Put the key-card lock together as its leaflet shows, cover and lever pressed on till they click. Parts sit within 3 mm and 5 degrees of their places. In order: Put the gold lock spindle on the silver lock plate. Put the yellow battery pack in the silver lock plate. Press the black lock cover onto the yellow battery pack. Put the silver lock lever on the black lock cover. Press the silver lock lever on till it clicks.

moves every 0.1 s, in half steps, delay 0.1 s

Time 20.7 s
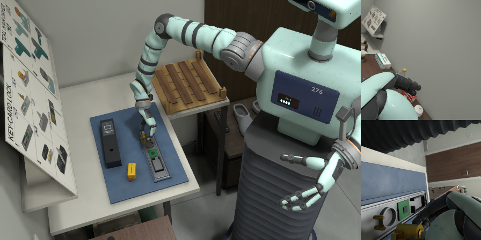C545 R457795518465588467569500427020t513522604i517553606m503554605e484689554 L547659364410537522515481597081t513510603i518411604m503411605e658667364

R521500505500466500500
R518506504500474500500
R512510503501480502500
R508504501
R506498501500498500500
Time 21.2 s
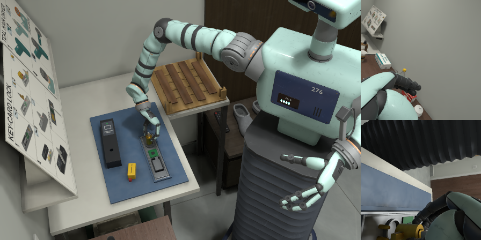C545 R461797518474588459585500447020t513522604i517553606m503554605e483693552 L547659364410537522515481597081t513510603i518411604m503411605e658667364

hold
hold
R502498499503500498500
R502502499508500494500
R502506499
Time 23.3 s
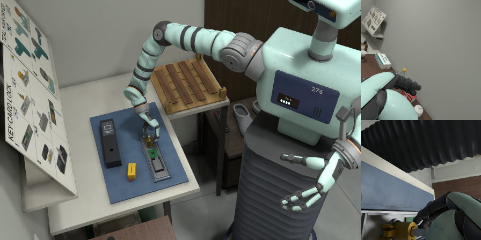C545 R460798517478590461586499450027t513518604i518557606m503558605e483695551 L547659364410537522515481597081t513510603i518411604m503411605e658667364

R471478444498470501500t500484500i500518499m500516500
R468486439498468501500t500490500i500511499
R467490435498468501500
R467492435498468501500t500499500
R468494437498468501500
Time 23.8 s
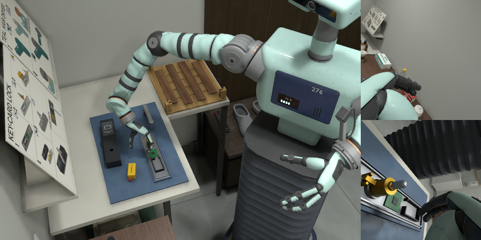C545 R452794500490589455597499478060t512503605i518575605m503575605e477699541 L547659363410537522515481597081t513510603i518411604m503411605e658667364

R470496440498470501500
R475496449498474501500
R481496462501482502500
R491498482501490502500
R499498496
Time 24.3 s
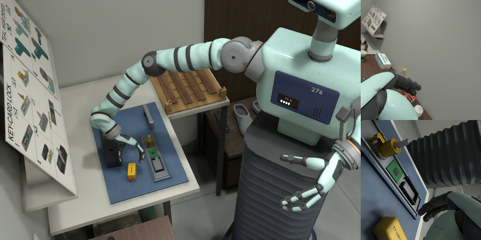C545 R444794486501589453600500501061t512502605i518576605m503575605e473708525 L547659363410537522515481597081t513510603i518411604m503411605e658667364

hold
hold
hold
hold
R503506498t500504500i500494500m500495500
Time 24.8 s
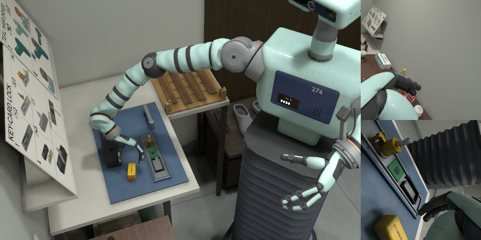C545 R444794486501588453600500502061t512502605i518576605m503575605e473709523 L547659364410537522515481597081t513510603i518411604m503411605e658667364

R503514498
R503518498t500504500i500494500m500495500
R502518496t500504500i500494500m500495500
R504518495t500504500i500495500m500495500
R504518495t500504500i500495500m500495500
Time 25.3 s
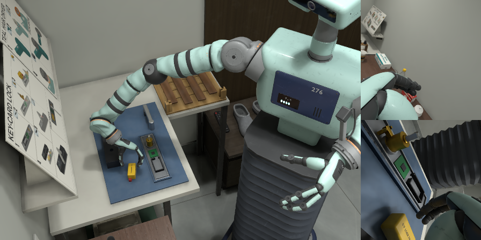C545 R444799485501588453600500502048t513508605i518567605m503568605e473713520 L547659364410537522515481597081t513510603i518411604m503411605e658667364

R502516496498500501500t500504500i500495500m500495500
R502514496t500504500i500496500m500495500
R502512496t500504500i500496500m500495500
R503508498t500505500i500496500m500495500
R503502500t500505500i500496500m500495500
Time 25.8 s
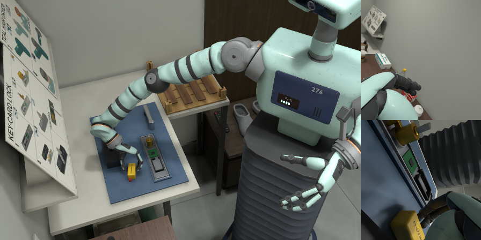C545 R444804484501588453600500502035t513513605i518560605m503561605e475719515 L547659363410537522515481597081t513510603i518411604m503411605e658667364

R501498502t500505500i500496500m500494500
Rt500505500i500496500m500494500
Rt500500499i500496500m500500499
Rt500505499i500498500m500498499
Rt501513497i500495498m501496498
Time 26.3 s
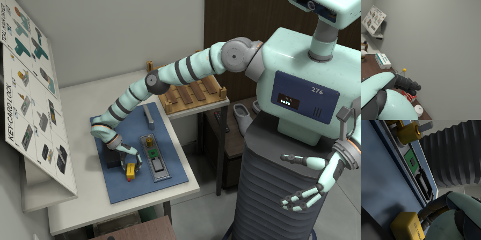C545 R444805484501588453600500502028t513516605i518556605m503556605e475720514 L547659364410537522515481597081t513510603i518411604m503411605e658667364

Rt501519496i500492497m501494498
Ri500491497
Rm500494498
hold
R503496500500502500500
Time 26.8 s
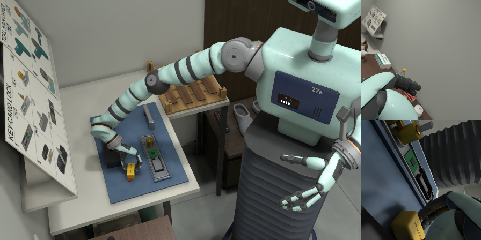C545 R444805484501588453600500502025t513518604i518556605m504556605e475720514 L547659364410537522515481597081t513510603i518411604m503411605e658667364

R506490501500508500500
R508482501500514500500
R512480503500524500500
R515482504500532500500
R515482504498536501500
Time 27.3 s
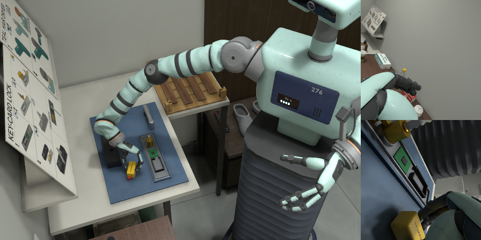C545 R445802484494588454599500487025t513518604i518556605m504556605e475715522 L547659363410537522516481597081t513510603i518411604m503411605e658667364

R517486502498536501500
R517488502500536500500
R517490502499538498500
R517490502499536498500e509474536
R516490505500536500500
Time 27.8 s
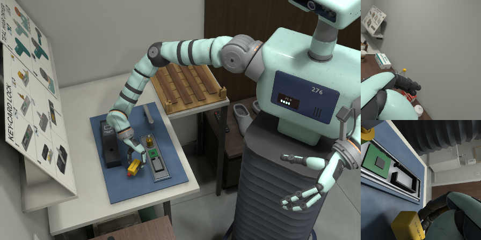C545 R449800485478588459589500454025t513518604i518556605m504556605e477707537 L547659364410537522516481597081t513510603i518411604m503411605e658667364

R515490504498536501500
R517490502498536501500
R517492502500536500500
R514492502500536500500
R514492502498536501500
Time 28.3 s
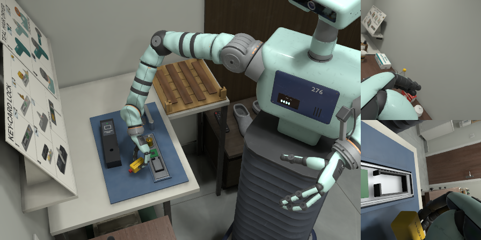C545 R452798486465589469567500426025t513518604i518556605m504556605e480701546 L547659364410537522515481597081t513510603i518411604m503411605e658667364

R516492501498536501500
R516492501500536500500
R516492501500536500500
R514494502498536501500
R516494501498536501500t502517496
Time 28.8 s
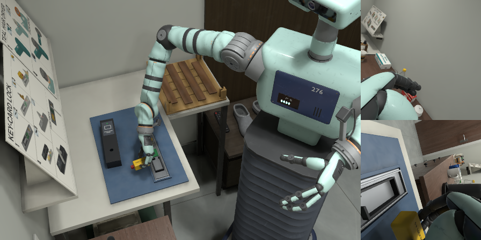C545 R455797486457588483537500407025t513518604i518556605m503556605e485700553 L547659363410537522515481597081t513510603i518411604m503411605e658667364

R516492501500536500500
R514492502500536500500
R514494502500536503500
R514494502500536503500
R514494502500536500500
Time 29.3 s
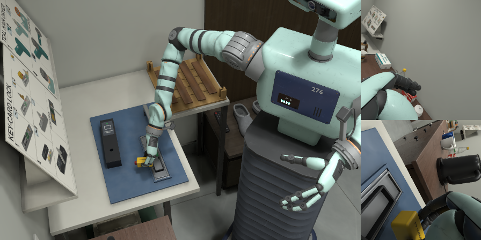C545 R459797487453588499502500400025t513518604i518556605m504556605e496708562 L547659364410537522516481597081t513510603i518411604m503411605e658667364

R513494500500536500500
R513494500500536500500
R513494500500536500500
R513496500500536503500
R513496500500536503500
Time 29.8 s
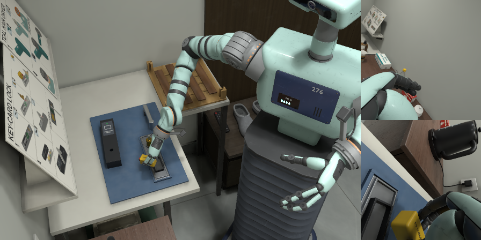C545 R462796488456589515468500405025t513518604i518556605m504556605e508721565 L547659364410537522515481597081t513510603i518411604m503411605e658667364

R513494500500536500500
R513496500500536500500
R511496502501536502500
R511496502501536502500
R511496502500538500500
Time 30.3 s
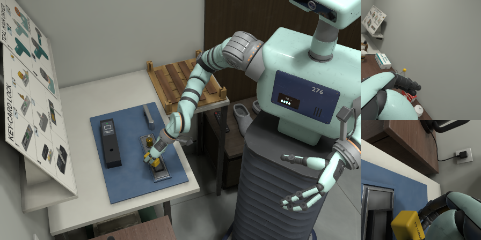C545 R465796489464588530437500422025t514518604i518556605m504556605e522736560 L547659364410537522515481597081t513510603i518411604m503411605e658667364

R511498502500538500500
R510498500501536502500e537542460
R511498502501536502500
R511500502500536500500
R511504502500534500500
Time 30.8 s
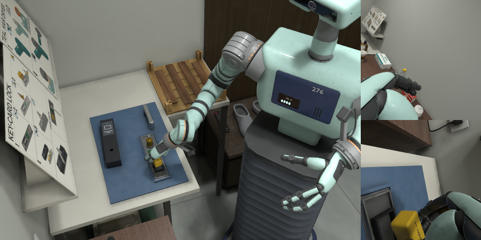C545 R468796490477588541414500450025t514518604i518556605m504556605e533748549 L548659363410537522515481597081t513510603i518411604m503411605e658667364

R508506501501530502500
R507508502500522500500
R504504502500512500500
hold
hold
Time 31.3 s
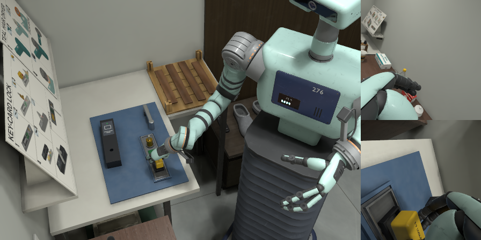C545 R470798490486588545405500469025t514518604i518556605m504556605e540755539 L548659363410537522515481597081t513510603i518411604m503411605e658667364

hold
hold
hold
R500496503
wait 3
R497498500506498495500
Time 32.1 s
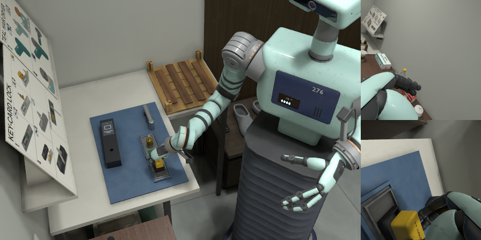C545 R470798490485588545405500469025t514518604i518556605m504556605e540755539 L548659363410537522515481597081t513510603i518411604m503411605e658667364

R496498498514498489500
R495498496516496488500
R495496496514496489500t500517496i499490497
R497496500510498493500
hold
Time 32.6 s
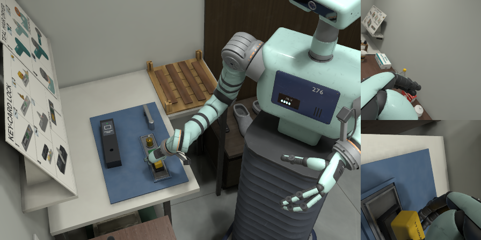C545 R468798490492583555407513467025t513518604i518556605m503556605e537757534 L547659363410537522515481597081t513510603i518411604m503411605e658667364

R501502502
R501506502
R500504500
R500500497
R499498496e492500499
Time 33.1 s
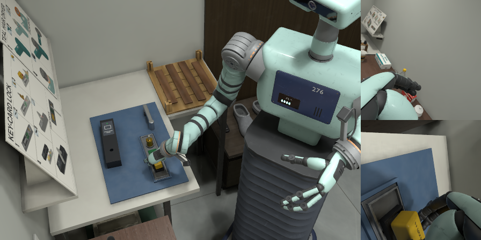C545 R468800490492583555407513467025t513518604i518556605m503556605e537757533 L548659363410537522515481597081t513510603i518411604m503411605e658667364

R499498496
R502498499494500505500
R504500505487500510500
R505500506484502512500
R505502506487500512500
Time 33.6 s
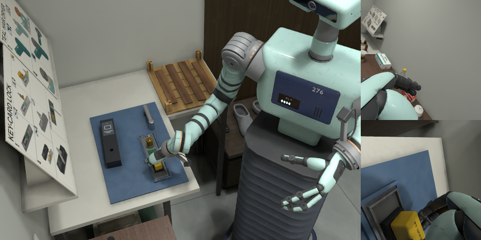C545 R468801489488586550406507466025t513518604i518556605m503556605e537756536 L548659363410537522516481597081t513510603i518411604m503411605e658667364

R505504506493500508500
R504504505
R502508503
R500508503
R501504502
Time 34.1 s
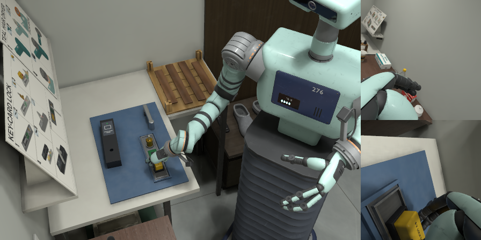C545 R469803490485587546406501467025t513519604i518556605m503556605e539755539 L548659363410537522515481597081t513510603i518411604m503411605e658667364

hold
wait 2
Rt501512498i500493499m500496499
R500496503t500503500i500498500m500499500
Rt500499500i500501500m500501500
R500494503t500499500i500501500m500501500
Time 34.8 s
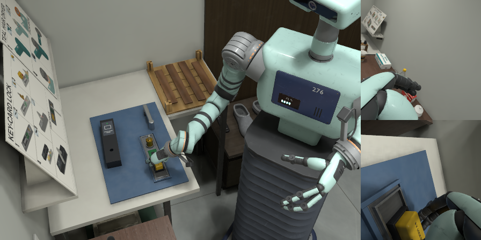C545 R469803490485587546406501467026t513518605i518556605m503556606e539755539 L548659363410537522515481597081t513510603i518411604m503411605e658667364

R500482503t500499500i500502500m500502500
R494466505497500500500t500498500i500503500m500503500
R474452515492502499500t500494500i500506500m500508500e482492513
R449446528486504495500t500490500i500512500m500513500
R428456541480504493500t500486500i500516500m500516500
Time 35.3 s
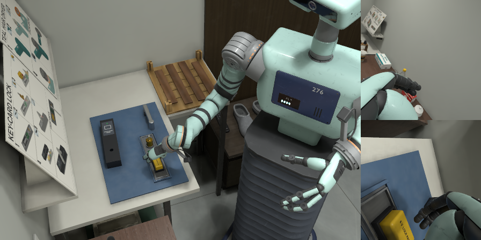C545 R466797491485589543406501467034t513514605i518561605m503561606e537754541 L548659363410537522516481597081t513510603i518411604m503411605e658668364

R415472550477504492500t500484500i500518500m500517500
R410484557477506492500t500483498i500515500m500517499
R410490557475506493500t500490498i500510499e446462535
R412496556475504496500t500495499i500506499e447458532
R413500557476504495500
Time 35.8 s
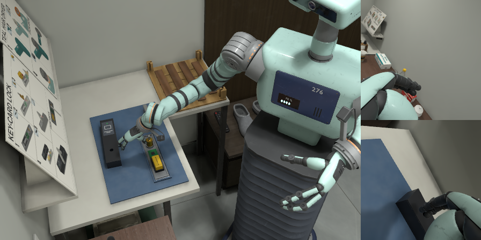C545 R444791504494597524404502472080t513492604i518585605m503586605e524746549 L547659363410537522516481597081t513510603i518411604m503411605e658668364

R416504558476506495500
R422506553476506495500
R439504542482504496500
R457502529489502498500
R481500514
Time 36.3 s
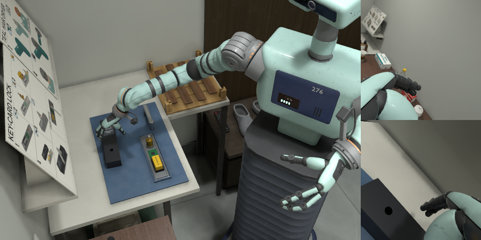C545 R422792518500600502403501476081t513491604i518588605m503588605e510737553 L547659364410537522515481597081t513510603i518411604m503411605e658667364

R498498504498500501500
hold
hold
hold
hold
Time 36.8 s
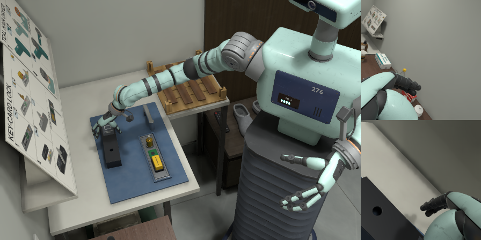C545 R419793520500600500403500476081t513491604i518588605m503588605e508736552 L547659364410537522515481597081t513510603i518411604m503411605e658667364

hold
R504496499
hold
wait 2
R501508502t500504501i500495501m500494501
R501518502
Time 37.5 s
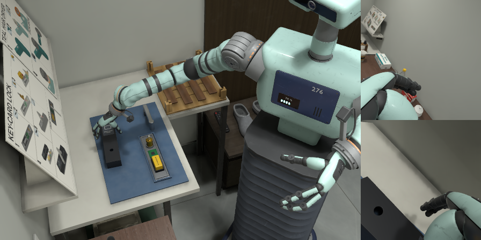C545 R419793519500600500403500476081t513491604i518588605m503587605e509736552 L547659364410537522515481597081t513510603i518411604m503411605e658667364

R503522500t500507500i500495500m500495500
R503522500t500505500i500496500m500496500
R503522500t500504500i500496500m500496500
R503522500t500505500i500496500m500495500
R503516500t500505500i500496500m500495500
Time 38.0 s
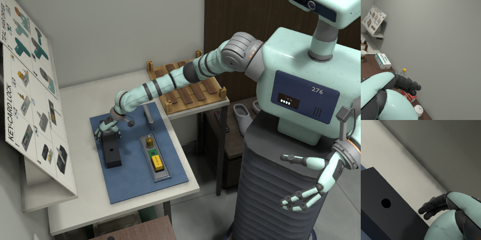C545 R419800519500600500403500476068t513499605i518579606m503579606e508738550 L547659364410537522515481597081t513510603i518411604m503411605e658667364

R503510500t500505500i500496500m500495500
R501504502t500505500i500496500m500495500
Rt500505500i500496500m500495500
Rt500501500i500496500m500495500
R503496500t500499500i500501500m500501500
Rt500509500i500497500m500498499
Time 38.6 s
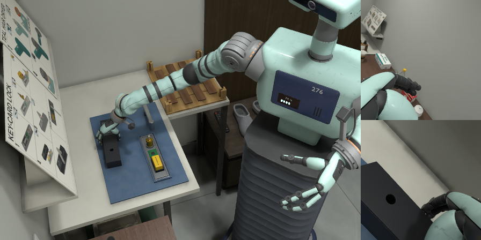C545 R419803519500600500403500476056t513505605i518573606m503572606e508739548 L547659363410537522515481597081t513510603i518411604m503411605e658667364

Rt501518499i500491500m500495499
Rt501524497i500486499m500492499
hold
Rt501522497i499485499m500490499
Rt501522497
R503494500
R503482500
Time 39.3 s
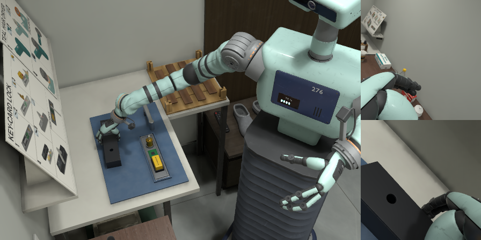C545 R419803519500600500403500476053t513507605i517572606m503572605e508739548 L547659364410537522515481597081t513510603i518411604m503411605e658667364

R504466499500496500500
R509450498500484500500
R515440496500474500500
R519448496500468500500
R521460495498464501500
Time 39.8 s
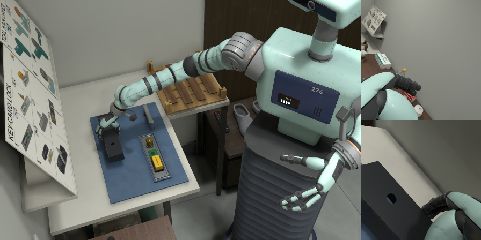C545 R421793519500600500407500463053t513507605i517572606m503572605e508734554 L547659364410537522515481597081t513510603i518411604m503411605e658667364

R521470495498462501500
R521476495500462500500
R521480495500462500500e497488510
R521482492499462498500
R521484495499464498500
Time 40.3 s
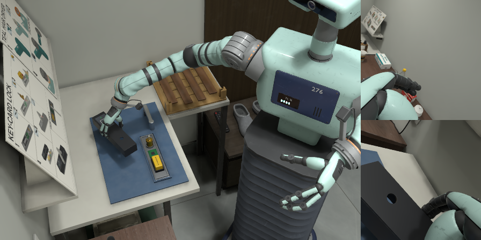C545 R426786517500600500426500432053t513507605i517572606m503572605e508727560 L547659364410537522515481597081t513510603i518411604m503411605e658667364

R521486495500464500500
R521488495500464500500
R521488495500462500500
R520490493500462500500t500523497
R520492493500464500500
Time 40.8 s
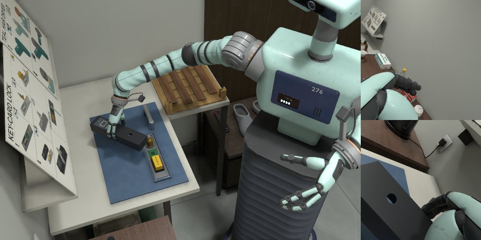C545 R431784515500600500455500411053t513507605i517572606m503572605e507726561 L547659364410537522515481597081t513510603i518411604m503411605e658667364

R521492495500464500500
R521492495500464500500
R521492495500464500500
R521494495502464499500
R520494493502464499500
